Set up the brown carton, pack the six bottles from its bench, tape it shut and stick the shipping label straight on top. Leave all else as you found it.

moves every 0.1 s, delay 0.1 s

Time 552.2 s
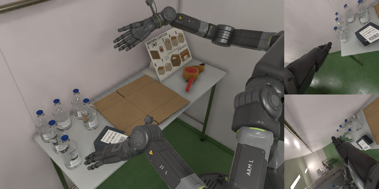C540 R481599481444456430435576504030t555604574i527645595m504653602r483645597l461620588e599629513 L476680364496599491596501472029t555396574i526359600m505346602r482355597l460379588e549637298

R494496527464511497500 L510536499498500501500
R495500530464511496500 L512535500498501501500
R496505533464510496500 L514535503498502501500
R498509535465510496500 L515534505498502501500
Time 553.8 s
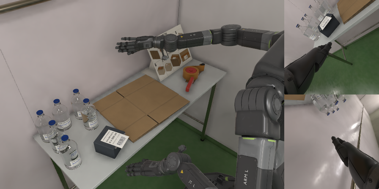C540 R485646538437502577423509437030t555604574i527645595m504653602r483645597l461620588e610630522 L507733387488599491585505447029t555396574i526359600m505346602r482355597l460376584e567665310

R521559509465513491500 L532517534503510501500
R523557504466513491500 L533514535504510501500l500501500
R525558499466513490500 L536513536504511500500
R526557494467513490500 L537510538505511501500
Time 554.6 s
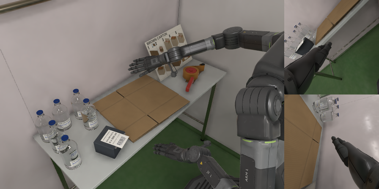C540 R507697533478584550404489476030t555604574i527645595m504653602r483645597l461620588e615635523 L537743419485599508564516425029t555396574i526359600m505346602r482355597l461377586e580678323

R533545473468513487500 L544497540507513501500
R533540471470512487500 L543495538508513501500
R530534472473511488500 L540494535508512500500
R523524477479509491500 L531495526506509500500l500500499
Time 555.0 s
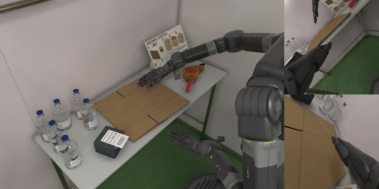C540 R522715520501599512400501496030t555604574i527645595m504653602r483645597l461620588e618640522 L555741435486597521549525416029t555396574i526359600m505346602r482355597l461378586e586681330

R515514486487506494500 L519496516504505500500
R506506493 L508498507
hold
Ll500500501
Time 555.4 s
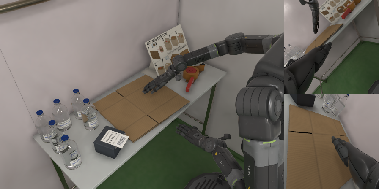C540 R526719516506600500400506501030t555604574i527645595m504653602r483645597l461620588e620642522 L560740440487596525545528415029t555396574i526359600m505346602r482355597l461378585e588682332

R500499500 L500500499500501500500
R500499500499500500500
L500499500500500500500
L500499500l500500499
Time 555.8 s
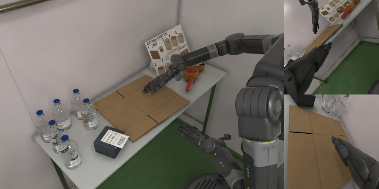C540 R526719516506600499400506501030t555604574i527645595m504653602r483645597l461620588e620642522 L560740440487596525544528415029t555396574i526359600m505346602r482355597l461378586e588682331

R500501500
R500507500
R500516500
R500525500 Ll500500501
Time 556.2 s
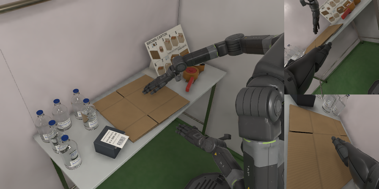C540 R526722516506600499400506501030t555604574i527645595m504653602r483645597l461620588e619644521 L560740440487596525544528415029t555396574i526359600m505346602r482355597l461378585e588682331

R501530500
R503531499e494513490
R505527500501499500500
R508522501501499500500 Ll500500499
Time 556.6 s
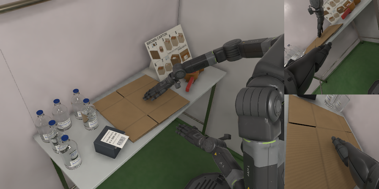C540 R526734516506600500400506500031t555604574i527645595m504656599r483645597l461620588e617650517 L560740440487596525544528415029t555396574i526359600m505346602r482355597l461378586e588682331

R512522500m500498502
R514522498i500499502m501496505
R517522496i500498502m501493509r500497505
R520519492i501496505m501491513r500495507
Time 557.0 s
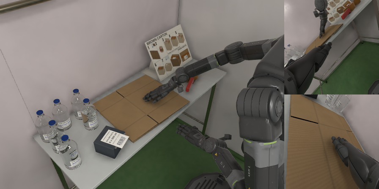C540 R528738515500600501400500500037t555604574i526650589m503662589r481651589l461620588e621653516 L560740439487596525544528415029t555396574i526359600m505346602r482355597l461378585e588682331

R523516488m502488516 L500500501l500500501
R524514486i502492510m503485519
R524514485i502491511m503487517
R523515485i502490511r502492510l500503497 L500499501
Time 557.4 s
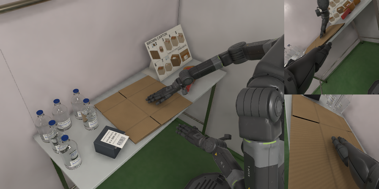C540 R534738511498600501400498501035t555604574i526648590m502661591r481650591l460621588e627654519 L560740440487596525544528415029t555396574i526359600m505346602r482355597l461377586e588682331

R522515486i502490512m504486516r502492510
R519515488i502489512m504485518r503491511 Ll500500499
R516516490i502489512m504485518r503490511
R513517493i502489512m504484518r503489512l499502498
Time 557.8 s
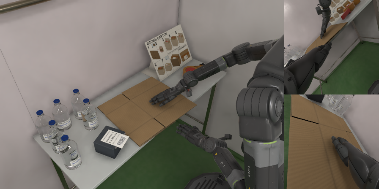C540 R538738508497600501400497501033t555604574i526646593m503659594r481648594l461623586e632655519 L560740440487596525544528415029t555396574i526359600m505346602r482355597l461378585e588682332

R512517495i502489512m505483518r503488512
Ri502489512m505482519r503489512
Ri502490510m505481519r503489512l500499500 L499500501l500500501
Ri502490511m505481519l500499501
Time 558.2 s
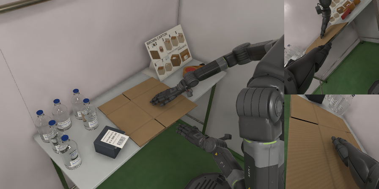C540 R537737507496600501400496501032t555604574i527644596m503657596r482646596l460624584e632655519 L560740440487596525544528415029t555396574i526359600m505346602r482355597l460377585e588682332

Rm505480520r503489512
Ri502490510r503489511
Rm505479520 L498499502
Rm505478521r504489510 Ll500500499
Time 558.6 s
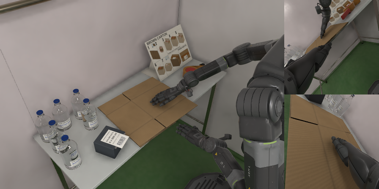C540 R537737507496600501400496501030t555604574i527643597m504656598r482645598l460623585e632655519 L560740440487596525544528415029t555396574i526359600m505346602r482355597l461377586e588682332

Rm505477521 L499500501
Rm505476522
Ri501492508m505475522
L497502503
Rm505474522 L494506507l500500501
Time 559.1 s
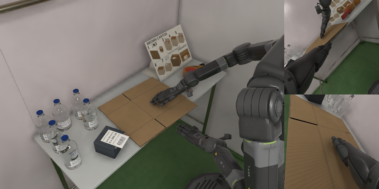C540 R537737508495600501400495501030t555604574i527642598m504655599r483643599l460623585e632655519 L560740440487596525544528415029t555396574i526359600m505346602r482355597l461377585e588683332

Rr502491509 L491510511
Ri500493507m505473523 L488513514500501500500
L488512514
Rm504472523r502492508 L489507512e486505511
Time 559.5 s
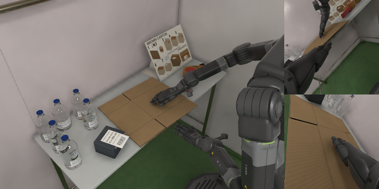C540 R537737507495600501400495501029t555604574i527642598m504655600r483643599l460623585e632655519 L556745444487596525544528415029t555396574i526358600m505346602r482355597l461377586e584686338

Ri500494506 L491502510l500500499
Rr502493507 L491499508
Ri500495506m505471523 L494494507
Ri500495505 L494489507
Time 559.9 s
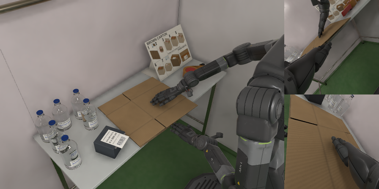C540 R537737507495600501400495501029t555604574i527642598m504655600r482644599l460623585e632655519 L554745447487596525543529415028t555396574i526358600m506348604r482355598l461378585e581686340

Rr502494507 L493485508m498498497
Rm505470524r502494506 L493484508m498498497
L490483511m498497496r499497497l500500501
Ri500496504r502493507 L487485514m498495495r499497496
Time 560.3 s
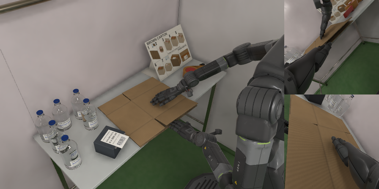C540 R537737507495600501400495501029t555604574i527642598m504655600r482643599l460623585e632655519 L552740450487596525544528414027t555396574i526358599m505350606r483357600l461377585e577687341

Rr502495505 L485491517500500500500m498494494r499498497
Rm506469524r502495505 L484500518m498494493
Ri501497504 L486507516498500499500m499496495r499497496
Rr502496504 L487511514498500498500m499496495
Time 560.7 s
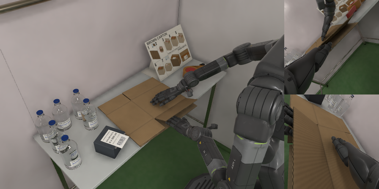C540 R537737507495600501400495501029t555604574i527642598m504655600r482643599l460623585e632655519 L547740455487596524544527414029t555396574i526358599m504347603r483357599l461377586e571688347

Ri500497503 L490514511498500498500l500500499
Ri500497503 L492516507497500499500m501501500
Rr502496504 L494514504497500499500
Ri500497503 L495513502i500499499m501502503
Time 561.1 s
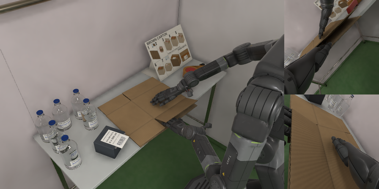C540 R537737507495600501400495501030t555604574i527643598m504655600r483644599l460623585e632655519 L544745459489597521544524413032t555396574i527355596m504344598r482354596l461378585e569689351

Rm506469524r502496504 L496511501m501502503r500499499
Ri500497503 L497509501m500504505r500501502
Rr501497504 Li500502501m500505506
Ri500497503 Li500502502m500505506
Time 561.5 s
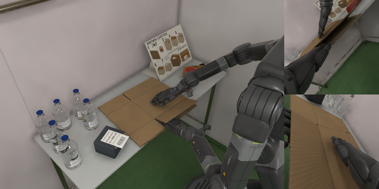C540 R537737507496600501400496501030t555604574i527643597m504656599r483644598l460623585e632655519 L543746459488596524543527414034t555396574i527353593m505342596r482352593l461377585e570690352

Li500502502m500505507r499502503
R511514497499499489500r501497503 Li499503503m500506507r499503504
R509505498499499492500 Lm500506507r499504504
R506487498500500495500e502488508 Li499503502m500506506
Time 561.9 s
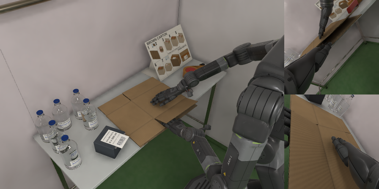C540 R538737507495600500400495501029t555604574i527642598m505654601r483644599l460623585e633655520 L543746460487596524543527414033t555396574i527354594m505343598r482353595l461377585e570690352

R503467499500501498500i500501500r500499500 Li499502501m500507507
R507459495497504501500i500503497m502481513r499502498 Li500502501m500509508r500504504
R514460489493509505500m502497502r499503497 Li500501500m500507507r500503504
R526472481488516509500i500500499m496521486 Li500500499r500503504
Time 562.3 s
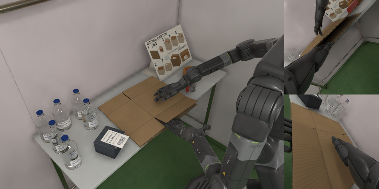C540 R540723505492600498401492506015t555604574i527642599m510626623r483644599l460623585e642652524 L543746460487596525543528414032t555396574i527355595m505345598r482354595l461377585e570689352

R535485476484521513500i500499500m494525482 Li500500498m500507508
R538493473481523516500i500503496m495519484 Li500499497r500505505
R536494474480522517500m498508491e562529468 Li500499497m499508509r500505506
R533494475480521517500e559526462 Li500498496
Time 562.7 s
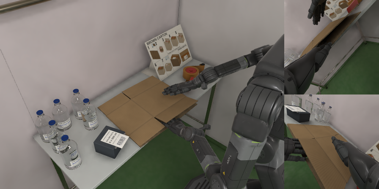C540 R554717495469593481410478538026t556604574i526640601m505651605r482645598l460623585e667663514 L543746460487596524543527414032t555396574i527354594m505344598r482353595l461377585e570689352

R529493477479519518500 Li500498495m500509510
R528492478477518519500i500499500 Li500498495m500509511r500506507
R527491479476517520500i501503496 Li500498495m500510511r500507508
R526490481475516521500 Li500498494m499510512
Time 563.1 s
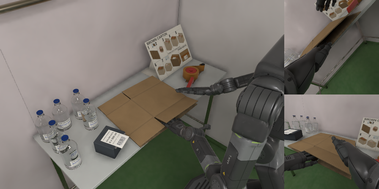C540 R565713484440573467431473567027t555604574i526639602m505653602r482645598l460623585e690673491 L543746460487596524543527414033t555396574i527353593m504344598r482353595l461377585e570690352

R526490484474515521500 Li500498497m499511512
R525490486473513522500i500503496 Li500503504m499512513r500507508
R524491489473511523500 Lm500513514
R523491491473509523500i500499500 Li500505506m500514515
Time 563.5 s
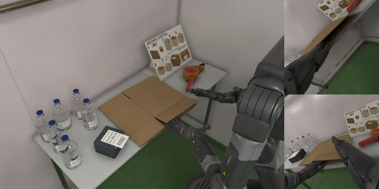C540 R575707477415536461453485587028t555604574i527641600m505653602r482645598l460623585e700677455 L543746460487596524543527414033t555396574i527353592m504344599r482354596l461377585e570690352

R522492493473507524500i500503496 Lm500515515
R521495495473505524500e497496464
R521498498472503525500e495499477 Li500502502r501506506
R520501499472500525500e494502490 Li500502502m499515514
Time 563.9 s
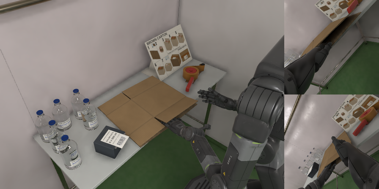C540 R585702474407490464463506593027t555604574i526641601m505653602r482645598l460623585e700675439 L542745460487596524543528414031t555396574i527356596m504346601r482355598l461377585e570690352

R519505501473498525500 Li500502503m499515514r501506506
R517510502474497525500i500499500 Lr501507506
R516516503475495525500i501503496 Lm499515515
R512524501479494523500
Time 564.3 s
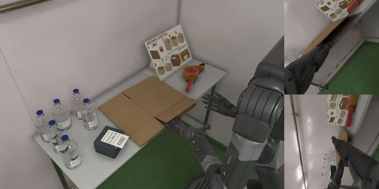C540 R593704475420446475455527585027t555604574i526639602m505653602r482645598l460623585e695679441 L542745460487596525543528414030t555396574i527356597m504346601r482356598l461377585e570690352

R506536497484495518500 Lr500505506
R498544493489496512500i500503496e459521518
R492546492i500499500e454520518 Lm500514514r501505506
R489545493499499501500i500503496e448517513 Lm500514513
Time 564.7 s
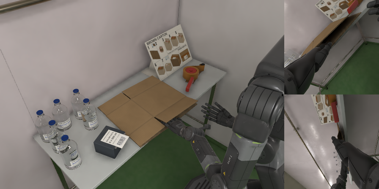C540 R596718473437424484443532576027t555604574i526641601m505653602r482645598l460623585e678688448 L542745460487596525543528414030t555396574i527356597m504346601r482356598l461377585e570690352

R488537492e449513507 Lm500515514
R490527493e454509507
R494516496e471504505 Lm499515514
Ri500499500 Lr500505505
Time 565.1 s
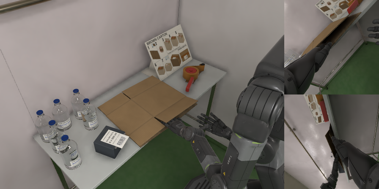C540 R592732470437424484442532575028t555604574i526641600m505653602r482645598l460623585e660692451 L542745460487596525543528414030t555396574i527357597m505346602r483356598l461377585e570690352

Ri500503496
hold
Lr500504504
Lm499515514
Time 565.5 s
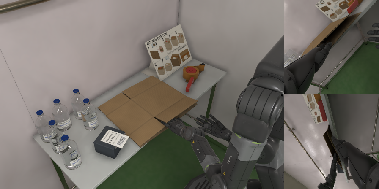C540 R592733470437424483442532575027t555604574i526640601m505653602r482645598l460623585e659692451 L542745460487596525543528414030t555396574i527357597m504346602r482356598l461377585e570690352

Ri500499500
R498500502i501503497 Lm499516514
hold
Lr501503504
Ri500500499
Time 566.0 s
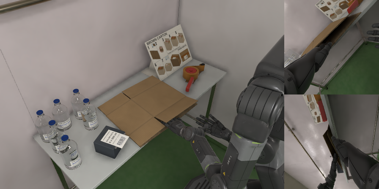C540 R592733471437424483442532575028t555604574i527643599m505653602r482645598l460623585e659692451 L542745460487596525543528414030t555396574i527357597m504346601r482356598l461377585e570690352

Ri500500499
R498500502i500500499 Li499502501r500503503
R494499507i500503496 Lm499516515r500504504
R488497513 Lr500504503
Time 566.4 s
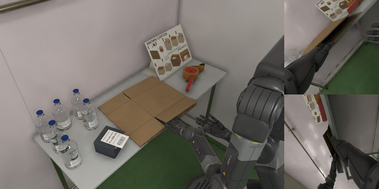C540 R591733471437424484442532575027t555604574i526640602m505653602r482645598l460623585e659692452 L542745460487596525543528414030t555396574i526357596m504346601r482355598l461377585e570690352

R482496520 Li500503503r501503503
R480495523 Li500502502
R481490522 Lr501504504
R485484517 Lm499517516r500503504
